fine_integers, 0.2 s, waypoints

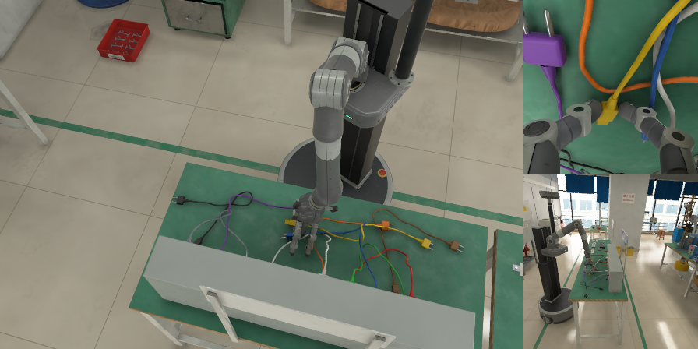R 503 127 805, 25 -28 -93, 75 66 1, 19, tips 0 -23 176, 30 124 157, 0 20 178, -30 124 157. Base. Camera 1091 554 2471, -35 -35 -87, -64 77 -5
50279,12659,80478,11464,25350,-2131,1943,0,-2303,17567,3034,12371,15741,0,1970,17794,-3034,12369,15748,0,0,0

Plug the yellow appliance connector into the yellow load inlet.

50464,12650,81218,11451,25329,-2063,71,0,1297,15667,3034,11123,16701,0,-3130,14394,-3034,11075,16757,28,1,3
